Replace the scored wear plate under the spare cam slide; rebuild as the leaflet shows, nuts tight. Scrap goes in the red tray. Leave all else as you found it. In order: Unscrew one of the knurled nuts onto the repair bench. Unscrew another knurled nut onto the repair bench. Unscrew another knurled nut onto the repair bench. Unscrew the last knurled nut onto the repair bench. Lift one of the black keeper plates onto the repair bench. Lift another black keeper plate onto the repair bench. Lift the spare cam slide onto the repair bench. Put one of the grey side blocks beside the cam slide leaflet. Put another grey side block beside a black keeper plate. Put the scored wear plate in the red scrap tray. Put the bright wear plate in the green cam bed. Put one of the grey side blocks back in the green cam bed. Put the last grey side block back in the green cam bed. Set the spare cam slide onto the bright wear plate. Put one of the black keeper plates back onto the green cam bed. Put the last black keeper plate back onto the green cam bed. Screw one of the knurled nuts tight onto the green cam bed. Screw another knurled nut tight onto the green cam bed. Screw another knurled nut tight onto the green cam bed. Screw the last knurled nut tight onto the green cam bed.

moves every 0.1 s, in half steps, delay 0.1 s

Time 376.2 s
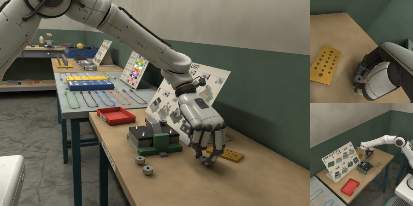C515 R541590434500600499561500420020t522545677i534586678m509586678r486561579l469560572e435483411

R497494499t500499500i500502500m500502500
R497480499502502499500t500499500i500503500m500502500
R497462499t500498500i500503500m500503500
R493454505t500497500i500504500m500504500r500500501l500500501
R488456516m500504500r500499502l500499502
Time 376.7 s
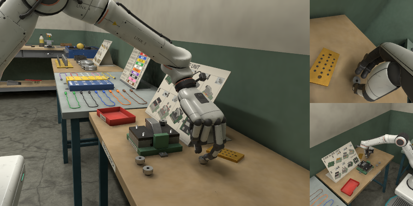C515 R541584435501600500560500420027t522542677i534590678m509590678r486561579l469560572e433481410

R472462536498502501500i500502500r500497509l501497507
R459466555t500499500r500498506l502495507
R448468571500504500500t499499500l501498507
R443466580501506502500r500498505
R439464586l500501504
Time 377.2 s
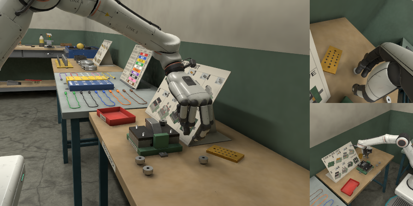C515 R529574451501600500557499418031t521540677i534592678m509593678r486557588l469556581e427479415

R438470587501504502500r500499504
R436476587501506502500r500500503l501500502
R439482584r500501502
R447490574501504502500
R461500554r500501501
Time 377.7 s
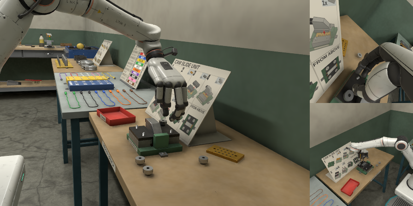C515 R515568472501600500554499416031t521540677i534592678m509593678r486557593l470556584e423481422

R475516533
R485530515501500502500
R495536502
R499534498
R499518498
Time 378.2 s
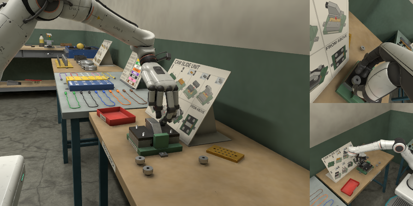C515 R510575479500600499553499415031t521540677i534592678m509593678r486557594l470556584e423484428

hold
hold
R498498496
R505498496t500502500i500498500m500498499
R531500491t500504499m500497499r500500499l500500499
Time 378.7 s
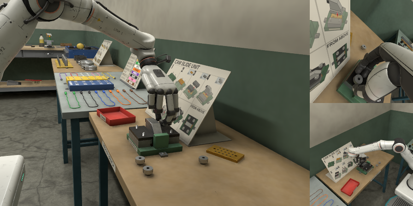C515 R510577479500600500553500415030t521541677i534592678m509592678r486557594l470556584e424485428

R549502487502500499500t500502500m500498500r499500500l500499500
R519504483t501505499m500499500r500500499
R476500480t501509498i499498499m500498499r500500496l501501497
R459496472l501501496
R461498471r500500496l501501496
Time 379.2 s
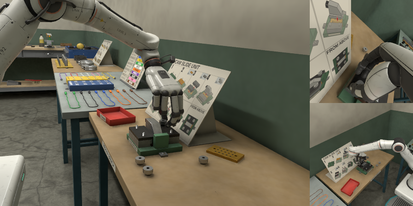C515 R512577476501600501553501415031t533537677i533589677m509589677r486557590l470556581e424483426

R461500502r500500496l501501497
R469500538r500500496l501501497
R499500546r500501496l500501497
R526500539r500501496l500501497
R536502537l500501497
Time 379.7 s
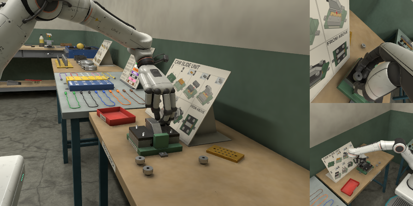C515 R509577481501600500552499415026t522547675i534595678m509592678r486558585l470558577e422484428

R535502535r499502498
R531504491r499502498
R524500441
R497494438r500501499
R466494463
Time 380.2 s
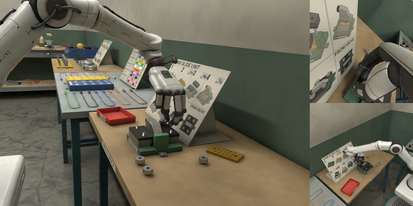C515 R516577477500600501553501415021t526546675i533588677m509589677r486560582l469558574e426486428

R456498475
R458500475
R457500501t487507499
R465500535
R497500547
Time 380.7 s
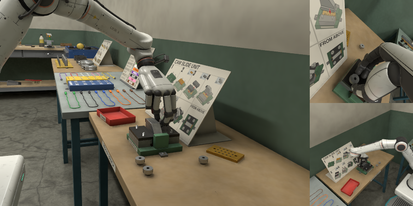C515 R507577478501600501553500415024t523546676i533593678m509589677r486560582l470558574e421482426

R527500543t499497501i500497500m500502501r500497511l500497509
R537500539i500492499
R536500537t499496501i500494500
R533502490i500499500r500500503l501500503
R526500440i500501500m499489497r500500502
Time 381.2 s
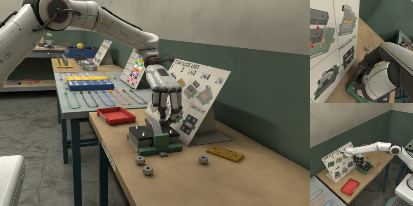C515 R515577484500600499553500415027t522543677i534589678m509593678r486557593l469555584e428490432

R497496438
R467496464m500499500
R456498475m500502501
R458500475t492502499
R462500504t491508498
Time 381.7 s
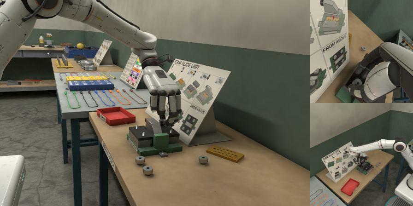C515 R511577475501600501553501415036t530533678i534590678m509590678r486557594l470555585e423483426

R470498542t491513497
R497498552
R527500541t499501500
R538502536t502498501i499491498
R534502533t503498501i499494499m501493498
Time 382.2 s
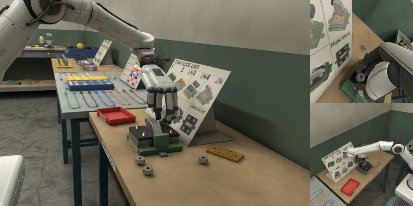C515 R512576483501600500552499415030t520544676i534591678m509600680r486557594l470555585e426488432

R532504488i500499500
R526500440i500501500m500488496
R497494438m500495498
R466494467m499500500
R456498475m500503501
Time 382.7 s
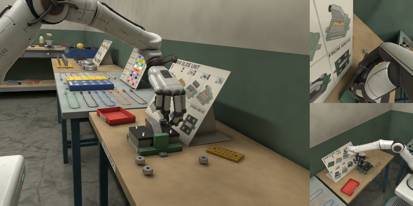C515 R515577477500600501553501415027t528541677i534590678m509587677r486557594l470555585e426486428

R460500474
R462500504t491508498
R469498540t491512497
R498500549t496506498
R527500541t499500500
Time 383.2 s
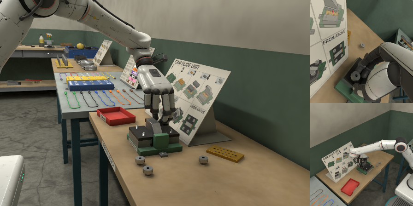C515 R507576479501600501553500415029t520544676i534598679m509590678r486557594l470555585e421482426

R538502538t502498501i499491498
R537502534t502498501i499494499m500494499
R532504488i500499500
R524498441t501500500m499489497
R497494438i500502500m500495499
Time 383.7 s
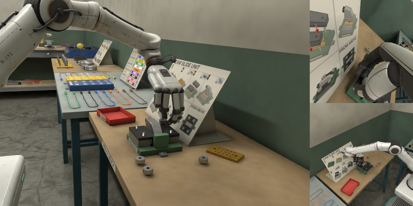C515 R516577482500600500553500415026t521542677i533589678m509591678r486557594l470555585e428490432

R467496464m500499500
R456498475m500502500
R458500475t492503499m500502500
R462500504
R472498541t492512498
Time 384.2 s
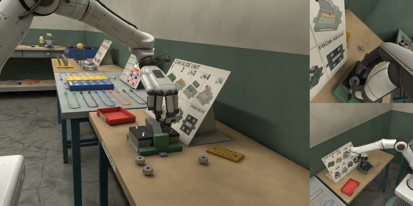C515 R508576475501600501553501415030t523539677i533591678m509590677r486557594l470555585e421481425

R498498551
R527500541t499501500i500496500
R536502537t502498500
R536502532i500494499
R533504490i500499499
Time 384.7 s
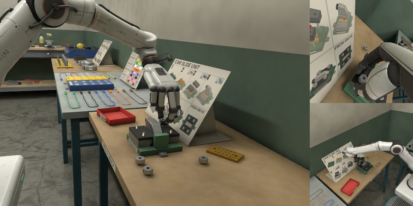C515 R514576485500600500553500415030t521543676i534590678m509598680r486557594l470555585e427490433

R524500441m500489497
R498496440i500502500m500496499
R468494466m500500501
R456498475m500502501
R462500473t492503500
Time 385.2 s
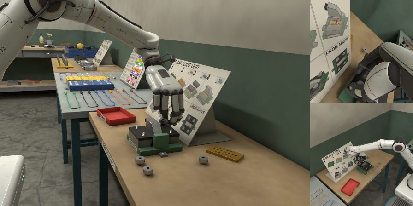C515 R513576477501600501553501415030t531538677i534590678m509589678r486557594l470555585e425484427

R481500497
R499498527t492513498
R504500529t496511498
Rt498508498
R500498500t501505499
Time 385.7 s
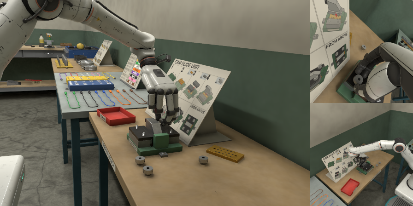C515 R510577479500600500553500415025t517544676i534591678m509590678r486557594l470555585e423484427

Rt502503499
R505498496t503503500
R520496487t504502500
R534494478t505502500
R517496479t506506499
R491500484t505512497
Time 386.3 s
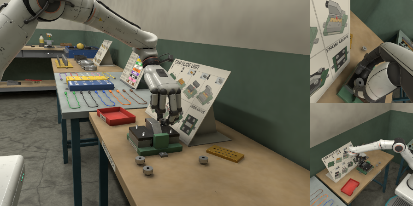C515 R514576477500600501553501415036t520533678i534591678m509590678r486557594l470555585e425485427

R481500482t502516497
R484500483t499517496
R475500509t496518496
R470498537t495520495
R486498539t496516496
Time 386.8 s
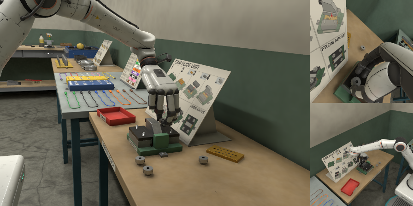C515 R509576478500600501553501415024t523545676i534591678m509590678r486557594l470555585e422483427

R508498527t499501500
R515500524t500492502i499493499
R515500520t501490502i499494499m500495498
R523500483t500493502i499496500m500490497
R529502446t500496501i500500501
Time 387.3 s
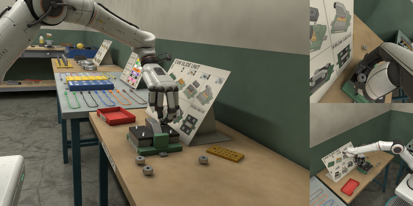C515 R512576483500600500553499415028t521545676i533589678m509599680r486557594l470555585e425487430

R511498449m500491498
R485496476i500501500m500499500
R478500484t496509499m500502501
R481500482t494510498
R487500499t493513498i500501500
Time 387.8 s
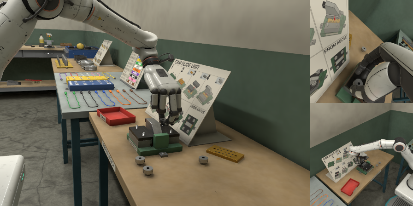C515 R512576476501600501553501415035t526533678i533590678m509589678r486557594l470555585e423482425

R492500521t493516497
R495500519t497515497
Rt499510497
R499496498t501507498
Rt502505499
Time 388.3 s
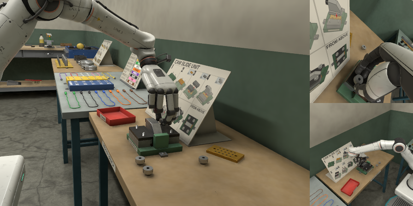C515 R510576479500600501553500415023t518546676i533590678m509590678r486557594l470555585e423484427

R501496497502506499500t503504499
R501496497500536500500
R501496497500568500500t504503499
R502498499501580502500
R502498499501578502500t504503500
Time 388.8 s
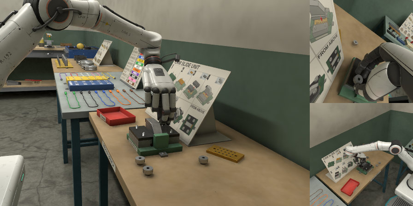C515 R510576479501600501515501401024t519545676i533590678m509590678r486557594l470555585e431494434

R499500498501556502500t504503500
R499502498499524503500t504502500
R495504498
Rt501501499
Ri500499500
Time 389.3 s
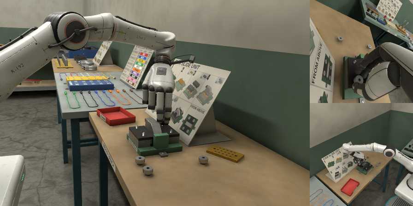C515 R511575479500600500491500400024t523544676i533590678m509589678r486557594l470555585e437503437

Rt499499500i500494500m500496500
R496502500502502499500t498498501
Ri500494500m500496501
Ri500494500m499501500
Ri500494500
Rt500507499i500497499m499497499r500500499l500500499
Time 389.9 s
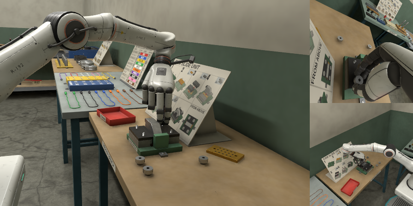C515 R511576478501600500490500400021t521542677i534583679m509586678r486557594l470555585e437503437

Rt501514496i499494497m499493498r500500496l500500497
Rt502520494i498491496m499490497l501500496
R494500501503482501500t502519494m499490496r500500496l501501496
R493500499502452499500t501519495i498490497m499489496r500500496l501501496
R493498499502432499500i498490496r500500496l501501497
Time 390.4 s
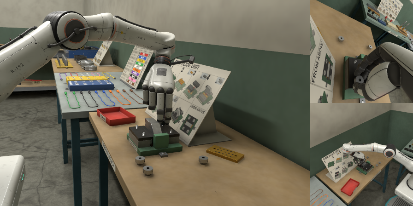C515 R511576478500600500495500400017t522545676i534582678m508585678r486557590l470556581e436501437

R495498498502422499500t499519494r500501496l500501497
R495500498500416500500t499520494m500491496r500501496l500501497
R495500498501412497500
R494500496501410497500i498491497r499501496l500501497
R494500496501406497500
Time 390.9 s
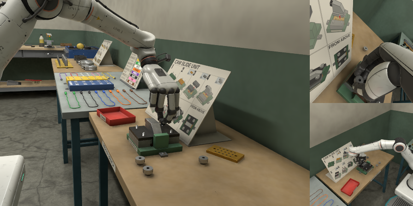C515 R511576479500600501564501423017t523545677i534581678m509584677r486558583l470558575e422482425

R496500495501408497500
R495500493501414497500t498520494r500502498l500501499
R495500493501444497500
hold
R498500495502498499500t497519494r499502499
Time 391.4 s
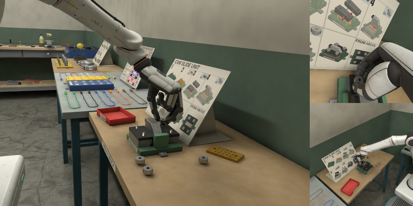C515 R510576479500600500599500489017t523545677i534582678m509584677r486560580l469559573e411470409

hold
hold
Rt498515496i499493498m500492497
R497498493t499505499i500498499m500497499
R497500493t500499500i500501500m500501500r500499500
R498502495500506500500t500499500i499501500
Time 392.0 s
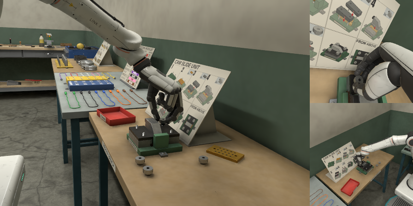C515 R510575479501600501599499490018t523544677i535583678m509585678r485561579l469560572e410470408

R498502495500540500500t499498500i499501500m500501500
R498500496499576503500t499498500i500502500m500502500r500501500
R498498501499592503500t499495500i500506500m500506500r500500502l500499502
R498500501498592501500t499496500i500509499r500499502l500500504
R498500501498592501500t499499500i500506500m500504500r500498508l501499505
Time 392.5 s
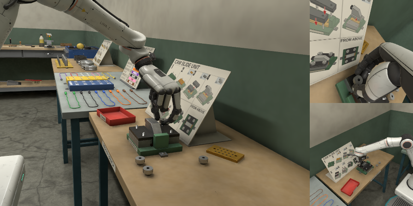C515 R510575479501600502579501438029t522540677i534589678m509590678r486560581l468559574e416475417

R497500499497588503500r500498506l502497508
R497500499497586503500i500499500l502496505
R500502500499578503500t500501500r500500503l501498504
R500502500499574503500r500500503l500500503
R497500499501560502500r500500503
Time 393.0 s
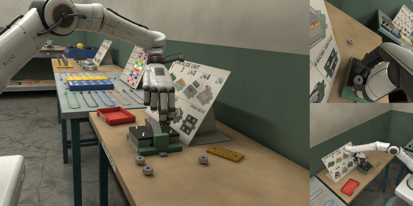C515 R510575479502600500504500400031t522540677i534592678m509593678r486558590l470555583e433498435

R497502499501532502500r500500503
Rr500500503
hold
hold
Rt500505500i500496500m499497501
Rt500506500i500495500m499496501
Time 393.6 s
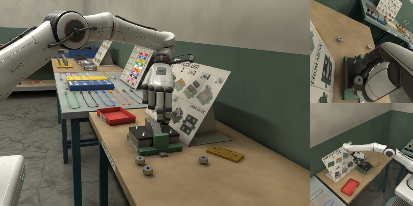C515 R511575478501600500490500400030t522540677i534592678m510591677r486558593l469556584e437502437

R494504501503502501500t500506500i500495500m499495500
Rt500500499i500495500m500494500
Ri500495500m500495500
Ri500495500m499500500
Rt499500500i499495500m499501499
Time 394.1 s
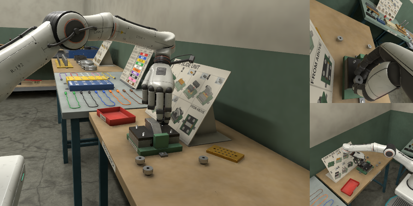C515 R510575478501600500490500401021t522543677i534585678m510585678r486558593l469556584e437502437

R496502502t500507499i499498499m499496499
Rt501514497i498495498m499493498r500500496l501500497
Rt501520494i498491496m499489496l501501496
R496500500500490500500r500500496
R496500500500460500500t501519495i498490497m499488496r500500496l501501496
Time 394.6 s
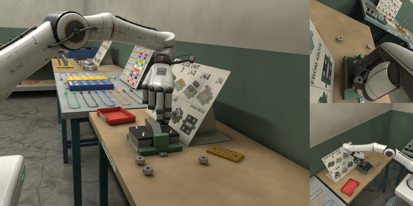C515 R511575478501600500491500400017t522545676i533583678m509584678r486558590l470557581e436502437

R496500500502436499500m500489496r500501496
R495500498502424499500r500501496l501501497
R495500498502416499500t500519494r500501496l500501497
R495500498502414499500
R495500498501410497500t499520494i499491497r499501496l500501497
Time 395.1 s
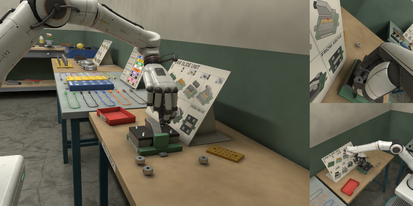C515 R511575479500600501553501415017t523544677i533582678m509584678r486558584l470558576e422483426

R495502498501406497500
R496502495502406499500m499490496r500501497l500501498
R496502495502408499500r500502498
R496498495501436497500
R496496495503472497500
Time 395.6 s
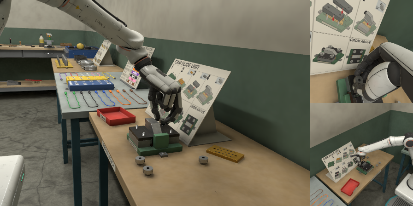C515 R511575479500600500599500483017t523544676i534582678m509584678r486560580l469560573e411470409

R496496495
hold
hold
R499478494500502500500
R501462488500504500500
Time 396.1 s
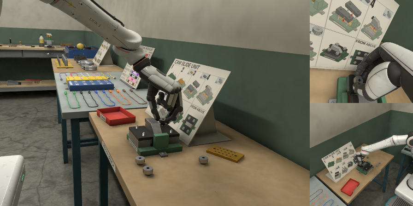C515 R510575479501600501599499490017t522545676i534582678m509584679r486561579l469560573e410470408

R507462471500514500500
R515478454499524503500t500513496i499495498m500492496l500500499
R520492441499532503500t500515496i498494498m500491496
R522498431498538501500t501517495i498493497m500489495
R524502430497538499500t501520494i498492497l501500500
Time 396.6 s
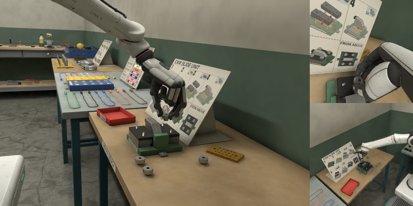C515 R514568468500600501595500469017t521544676i534582678m509584678r486561579l468560572e410469405

R524504430498538501500m499489495
R523510429498538501500
R522514431498536501500
R521522438497534499500
R518532446497530499500
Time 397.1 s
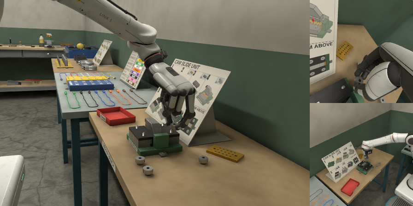C515 R521571450500600501579501438017t521545676i533581677m509584678r486561579l469560572e415471406

R516550447498528501500
R517562444498528501500
R514562457497524499500
R508548474497514499500
R503534488499506498500
